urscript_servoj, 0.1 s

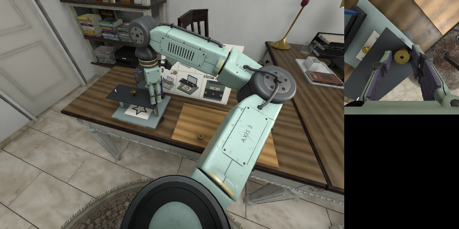R joints 43 105 -72 108 110 -102 -48, 656 107 151, 1 -1 -100, -89 -46 0, 39. Torso joints 562. Base. Camera 234 4 519, 66 4 -75, 6 -100 0
servoj([0.7436, 1.8338, -1.2642, 1.8858, 1.9137, -1.7732, -0.8299])
rq_move(172)
set_torso([0.562])
set_base([0.000, 0.000, 0.0000])

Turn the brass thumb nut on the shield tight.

servoj([0.7404, 1.8255, -1.2634, 1.8820, 1.9128, -1.7789, -1.3131])
set_torso([0.563])
set_base([0.000, 0.000, -0.0001])
